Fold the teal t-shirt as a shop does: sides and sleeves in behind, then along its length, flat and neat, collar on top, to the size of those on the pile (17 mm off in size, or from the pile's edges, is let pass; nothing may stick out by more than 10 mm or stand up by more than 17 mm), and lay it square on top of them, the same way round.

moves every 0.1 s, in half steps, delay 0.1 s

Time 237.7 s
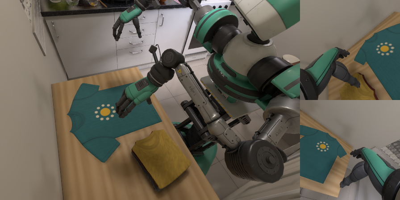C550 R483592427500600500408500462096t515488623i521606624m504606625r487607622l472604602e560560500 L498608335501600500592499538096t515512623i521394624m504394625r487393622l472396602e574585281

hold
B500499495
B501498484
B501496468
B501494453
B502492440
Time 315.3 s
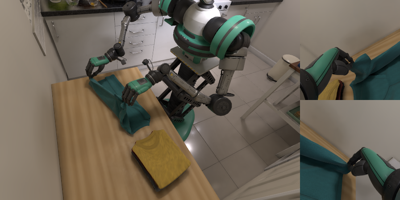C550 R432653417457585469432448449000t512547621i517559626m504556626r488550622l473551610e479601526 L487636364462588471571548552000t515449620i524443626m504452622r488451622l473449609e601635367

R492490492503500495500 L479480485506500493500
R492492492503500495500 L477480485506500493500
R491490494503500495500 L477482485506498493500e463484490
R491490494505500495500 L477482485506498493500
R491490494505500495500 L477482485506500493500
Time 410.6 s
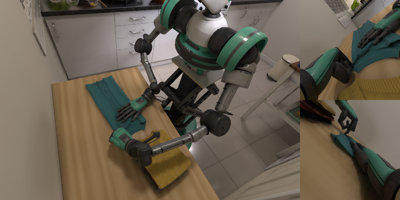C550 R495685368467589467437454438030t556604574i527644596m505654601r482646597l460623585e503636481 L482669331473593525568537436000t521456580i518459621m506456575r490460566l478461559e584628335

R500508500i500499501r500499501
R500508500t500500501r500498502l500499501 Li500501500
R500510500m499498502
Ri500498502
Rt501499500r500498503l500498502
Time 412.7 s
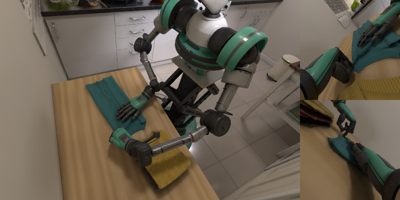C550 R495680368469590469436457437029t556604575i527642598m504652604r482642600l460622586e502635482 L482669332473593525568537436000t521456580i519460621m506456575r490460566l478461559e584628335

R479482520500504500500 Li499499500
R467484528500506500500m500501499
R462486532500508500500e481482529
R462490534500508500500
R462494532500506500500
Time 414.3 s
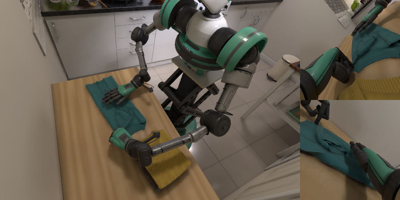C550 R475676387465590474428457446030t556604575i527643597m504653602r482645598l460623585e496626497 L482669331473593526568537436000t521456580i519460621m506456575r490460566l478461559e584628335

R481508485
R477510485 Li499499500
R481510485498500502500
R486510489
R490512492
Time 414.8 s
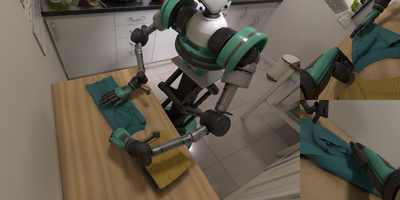C550 R471678384464589474428455447030t556604575i527643597m504653602r482645598l460623585e496627494 L482669331473593526568537436000t521456580i518459621m506456575r490460566l478461559e584628335

R493510494
R497510497
R498512498 Li500501500
R498512500
R498512500
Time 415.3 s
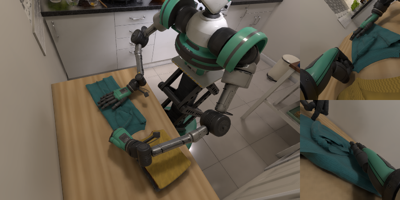C550 R469681382464589473428455447030t556604575i527643597m504653602r482645598l460623585e496628493 L482669331473593525568537436000t521456580i518459621m506456575r490460566l478461559e584628335

R498510500
R500508500
hold
Li500499500
Li499499500
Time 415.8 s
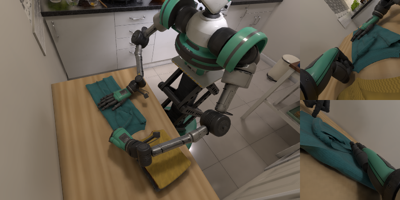C550 R469683382464589473428455447030t556604575i527643597m504653602r482645598l460623585e497629492 L482669332473593525568537436000t521456580i519459621m506456575r490460566l478461559e584628335

hold
R500504500
R500510500
R500514500
R500514500
R500514500
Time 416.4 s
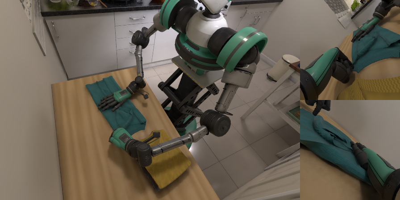C550 R469685382464589473428455447030t556604574i527643597m504653602r482645597l460623585e498630492 L482669331473593525568537436000t521456580i518459621m506456575r490460566l478461559e584628335

R500516500
hold
R500514502 Li500501500
R500516502r500498502 L498504500
Rt500500501i500499501m501499501l501499501
hold
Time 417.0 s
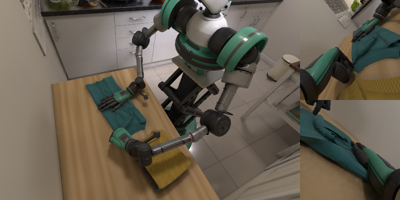C550 R469686382463589472429454447030t555604574i527644596m504654601r482646596l460624585e498630492 L482669332473593525567537436000t521456580i518459622m506456575r490460566l478461559e584628335

Rr501498503l501498501
Ri500499502
Rt501499501r501497504 Li500499500
hold
R500514502m500499502l500498502
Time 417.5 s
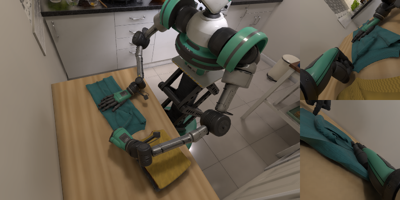C550 R469686382463589472429454447030t556604574i527644596m505653601r482646596l461623584e498630492 L482669332473593525567537436000t521456580i518459622m506456575r490460566l478461559e584628335

R500502502t500499501l500498503 Li499499500
R500488502
R502478500r500497503
R502472500502500498500m500500499l499500500
R504474501t500501500i500500499r500501499l500502498 Li500501500
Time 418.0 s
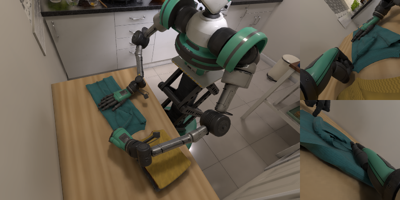C550 R469683382464589473428455447030t556603575i527643598m505653603r483643600l461621587e498630492 L482669332473593526567537436000t521456580i518459621m506456575r490460566l478461559e584628335

R504478501r500502498l500502498 L500502500
R510482500502498500500i500501499m500501499r500502498
R516484502500494500500t500500499 Li500501499
R528486502500488500500t499500500
R540488503500484500500
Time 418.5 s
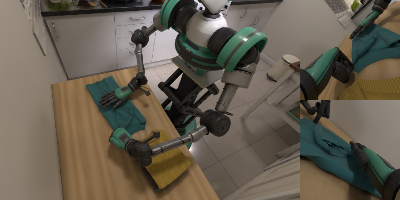C550 R471678383464590473429455445030t556604574i527644597m505653602r483645598l460623585e497628494 L482669332473593526568537436000t521456580i519460621m506456575r490460566l478461559e584628335

R549490503500482500500e494486517 Li500502500
R555492502500478500500 Li500502499
R555490502500476498500t501500500 Li500503499
R555492500500476498500 L500504500i500502499
R552496497500476500500
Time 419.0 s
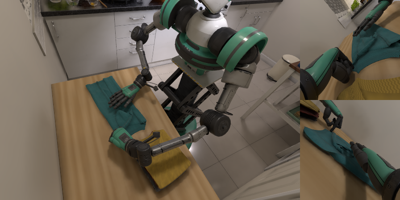C550 R483675383469589468439455435030t555604575i527644597m505654602r483645598l460623585e496625499 L482669332473593526567537436000t521456580i519460621m506456575r490460566l478461559e584628335

R548498496500478500500 Li500501499
R544500494500480498500
R541502491500480498500
R538502486498480500500 Li500501500
R538504484498480500500
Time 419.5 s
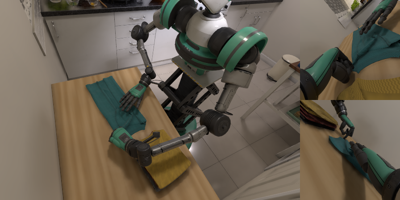C550 R497674382477590462455456422030t556604575i527644597m505654602r483645598l460623585e496624500 L482669332473593526567537436000t521456580i519460621m506456575r490460566l478461559e584628335

R538508484500480498500
R536510484500480498500e491500486
R532510485500482500500
R528510486500484500500 Li500499500
R521510488500486500500
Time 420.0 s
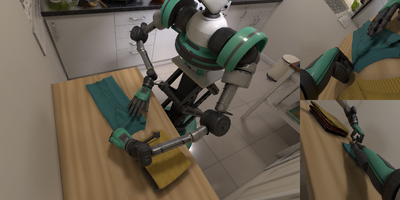C550 R507677377485590459469456416030t556604575i527644597m505654602r483645598l460623585e495625497 L482669332473593526568537436000t521456580i519460621m506456575r490460566l478461559e584628335

R514512491498490500500 L502502500
R507514495498492498500
R502514498500494498500 L500502500
R500514500500496500500
R502518500500496500500
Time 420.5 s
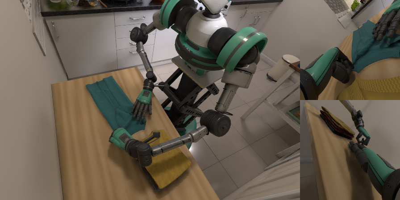C550 R511680375489590457477456413030t556604575i527644597m505654602r483645598l460623585e495626496 L482669332473593525568537436000t521456580i519459621m506456575r490460566l478461559e584628335

R500520500
R500518500 Li500501500
R500512500
hold
hold
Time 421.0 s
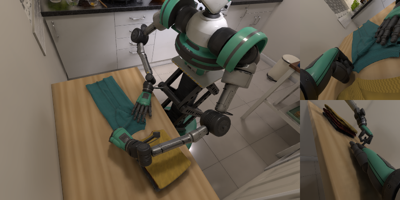C550 R511684375490590457479456413030t556604575i527644597m505654602r483645598l460623585e496627496 L482669332473593526568537436000t521456580i519459621m506456575r490460566l478461559e584628335

hold
R500504500i500499500
R500508500 Li499499500
R500512500
R500514500 Li499498500
R500512500
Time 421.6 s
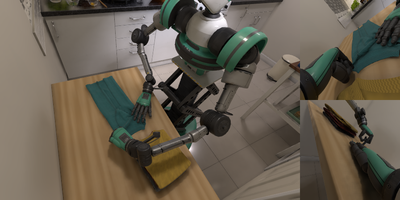C550 R511686375490589457479455413030t556604575i527644596m505654601r483645597l460624584e497628496 L482669332473593525568537436000t521456580i519459621m506456575r490460566l478461559e584628335

R500512502i500499502m500499502l500498502
R500514502l500498503 Li499500500
Rm500498503r500498502l500497504 Li500501500
R500514502i500497503r500497503 Li500502500
R500516500i500497504m500497503 L498504500i500503499
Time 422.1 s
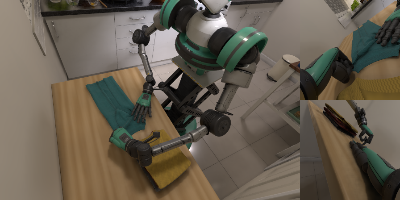C550 R511687375489589455479454414032t556604575i527645595m504655600r482647595l460625583e498629496 L482669332473593525568537436000t521456580i518459621m506456575r490460566l478461559e584628335

Rr500497504l500495505
R500516502i500496504m500496503r500496504 L500502500
R500518502l501495506
Ri501496504m500496504r500496504l501495506 L500504498
Rl501494506 Li500501500
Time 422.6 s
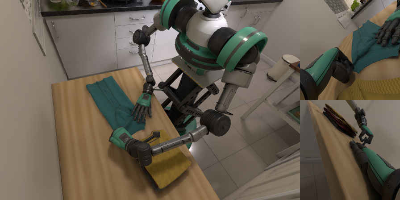C550 R511687375488588454480453414031t556604575i526644595m504654600r482646596l460624583e499629496 L482669332473593525567537436000t521456580i519460621m506456575r490460566l478461559e584628335

Ri501496505r500496505l501494507
Rm500496505l501494507
Rt499500499i500496505 Li500501499
Rr500496505l501493507
Ri500496505 Li500499500
